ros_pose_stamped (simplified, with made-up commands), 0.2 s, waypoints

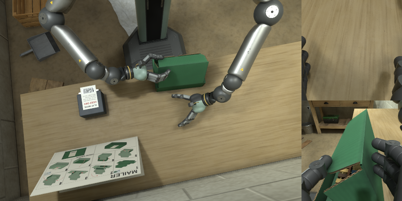R 446 -68 1054, -9 98 -20, 99 10 6, 60, tips 0 -40 145, 23 38 146, 0 38 146, -23 41 147. L 639 -19 907, 6 -77 -64, -100 -8 0, 126, tips 0 76 145, 23 -74 147, 0 -74 146, -23 -74 147. Base. Camera 780 -193 2009, -19 4 -98, 19 98 0
right_pose: {position: {x: 0.4464, y: -0.0683, z: 1.0544}, orientation: {x: -0.506, y: -0.586, z: -0.440, w: 0.455}}
right_gripper: {position: 0.0599}
right_thumb: {thumb_x: 0.0000, thumb_y: -0.0396, thumb_z: 0.1450}
right_index: {index_x: 0.0230, index_y: 0.0377, index_z: 0.1465}
right_middle: {middle_x: 0.0000, middle_y: 0.0380, middle_z: 0.1463}
right_ring: {ring_x: -0.0230, ring_y: 0.0406, ring_z: 0.1465}
left_pose: {position: {x: 0.6386, y: -0.0194, z: 0.9070}, orientation: {x: 0.665, y: -0.614, z: 0.311, w: 0.289}}
left_gripper: {position: 0.1261}
left_thumb: {thumb_x: 0.0000, thumb_y: 0.0761, thumb_z: 0.1450}
left_index: {index_x: 0.0230, index_y: -0.0743, index_z: 0.1467}
left_middle: {middle_x: 0.0000, middle_y: -0.0743, middle_z: 0.1465}
left_ring: {ring_x: -0.0230, ring_y: -0.0743, ring_z: 0.1466}
base: {forward: 0.0000, left: 0.0000, turn_left: 0.000}

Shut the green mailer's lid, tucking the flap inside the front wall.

right_pose: {position: {x: 0.4291, y: -0.0678, z: 1.0323}, orientation: {x: -0.461, y: -0.647, z: -0.461, w: 0.395}}
right_gripper: {position: 0.0602}
right_thumb: {thumb_x: 0.0000, thumb_y: -0.0397, thumb_z: 0.1451}
right_index: {index_x: 0.0230, index_y: 0.0380, index_z: 0.1465}
right_middle: {middle_x: 0.0000, middle_y: 0.0383, middle_z: 0.1463}
right_ring: {ring_x: -0.0230, ring_y: 0.0379, ring_z: 0.1465}
left_pose: {position: {x: 0.6386, y: -0.0194, z: 0.9075}, orientation: {x: 0.665, y: -0.617, z: 0.306, w: 0.290}}
left_thumb: {thumb_x: 0.0000, thumb_y: 0.0758, thumb_z: 0.1453}
left_index: {index_x: 0.0230, index_y: -0.0742, index_z: 0.1467}
left_middle: {middle_x: 0.0000, middle_y: -0.0742, middle_z: 0.1465}
left_ring: {ring_x: -0.0230, ring_y: -0.0742, ring_z: 0.1466}
base: {forward: -0.0001, left: 0.0005, turn_left: 0.000}
